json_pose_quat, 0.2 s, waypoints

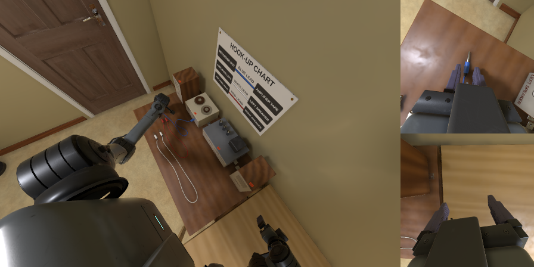R 337 -268 141, 34 0 -94, 1 -100 0, 94. L 352 668 43, -6 48 -88, 99 12 0, 30. Base. Head 49 66. Camera 199 45 866, 27 31 -91, 75 -66 0
{"right": {"position": [0.337, -0.268, 0.141], "rotation": [0.000, -0.985, -0.004, -0.174], "gripper": 0.094}, "left": {"position": [0.352, 0.668, 0.043], "rotation": [0.185, -0.642, -0.725, -0.163], "gripper": 0.030}, "base": [0.000, 0.000, 0.000], "head": [0.852, 1.149]}

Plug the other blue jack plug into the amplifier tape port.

{"left": {"position": [0.351, 0.672, 0.023], "rotation": [0.185, -0.643, -0.725, -0.164]}, "head": [0.850, 1.149]}
